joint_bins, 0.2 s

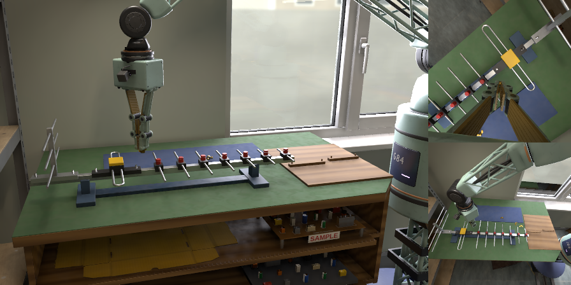R joints 6 53 76 0 51 -51, 964 -102 939, 0 0 -100, 70 -71 0, 3. Torso joints 157. Base. Camera 1041 1078 1293, -23 -93 -29, -97 24 0

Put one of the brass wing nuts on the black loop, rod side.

122 130 122 128 132 87 0 128 128 128 128
